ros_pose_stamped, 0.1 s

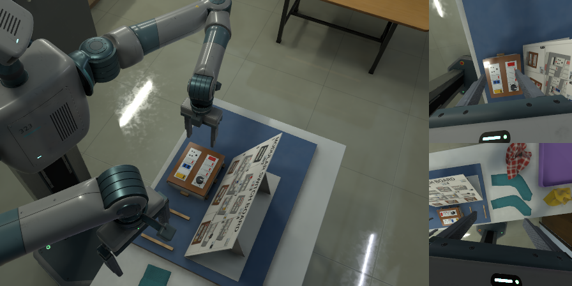R 594 -77 1279, 0 0 -100, 0 -100 0, 128. L 361 378 974, 1 -1 -100, 96 27 0, 80. Base. Camera 892 -219 2133, -35 44 -83, 76 65 3
right_pose: {position: {x: 0.5937, y: -0.0771, z: 1.2793}, orientation: {x: 1.000, y: 0.000, z: -0.001, w: 0.001}}
right_gripper: {position: 0.1280}
left_pose: {position: {x: 0.3608, y: 0.3776, z: 0.9737}, orientation: {x: 0.604, y: 0.797, z: -0.001, w: 0.004}}
left_gripper: {position: 0.0804}
base: {forward: 0.0000, left: 0.0000, turn_left: 0.000}

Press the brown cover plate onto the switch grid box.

right_pose: {position: {x: 0.5943, y: -0.0775, z: 1.2790}, orientation: {x: 1.000, y: 0.000, z: -0.001, w: 0.001}}
left_pose: {position: {x: 0.3545, y: 0.3910, z: 0.9836}, orientation: {x: 0.604, y: 0.797, z: -0.001, w: 0.000}}
left_gripper: {position: 0.1204}
base: {forward: 0.0001, left: -0.0001, turn_left: 0.000}
